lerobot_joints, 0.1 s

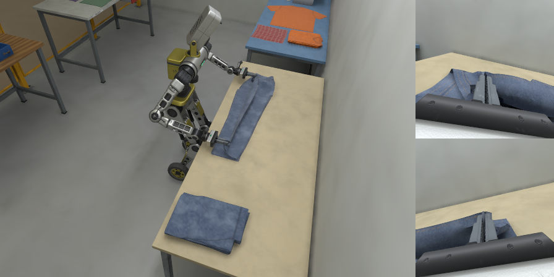R joints -34 34 12 110 -132 -12 -11, 416 -402 878, 100 -2 1, -2 -100 0, 5. L joints -32 50 5 103 -117 -22 -14, 438 431 879, 100 -2 1, -2 -100 0, 3. Torso joints 407. Base. Camera 630 -1663 2205, -18 67 -72, 95 30 4
{"right_j1.pos": -34.4, "right_j2.pos": 34.4, "right_j3.pos": 12.2, "right_j4.pos": 109.7, "right_j5.pos": -132.4, "right_j6.pos": -12.3, "right_j7.pos": -11.5, "right_grip.pos": 4, "left_j1.pos": -32.4, "left_j2.pos": 49.9, "left_j3.pos": 5.2, "left_j4.pos": 102.5, "left_j5.pos": -117.0, "left_j6.pos": -21.7, "left_j7.pos": -14.4, "left_grip.pos": 3, "t1.pos": 407.3, "forward.pos": 0.0, "left.pos": 0.0, "turn_left.pos": 0.0}

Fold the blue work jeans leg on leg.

{"right_j1.pos": -37.2, "right_j2.pos": 33.9, "right_j3.pos": 13.9, "right_j4.pos": 111.3, "right_j5.pos": -131.6, "right_j6.pos": -9.1, "right_j7.pos": -11.9, "right_grip.pos": 2, "left_j1.pos": -35.2, "left_j2.pos": 49.4, "left_j3.pos": 7.4, "left_j4.pos": 104.0, "left_j5.pos": -115.4, "left_j6.pos": -18.1, "left_j7.pos": -16.1, "left_grip.pos": 0, "t1.pos": 407.3, "forward.pos": -0.1, "left.pos": 0.0, "turn_left.pos": 0.0}
